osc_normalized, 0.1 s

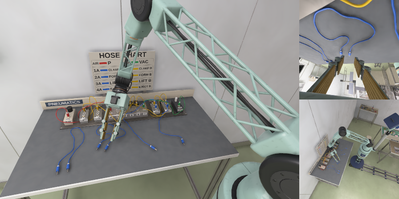R 470 -526 64, 34 68 -65, -89 45 0, 45. Base. Camera 434 107 721, -23 -80 -56, -97 25 5

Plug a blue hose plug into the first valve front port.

[0.009, 0.019, -0.024, 0.001, -0.006, 0.001, 0.48, 0.000, 0.000, 0.000]
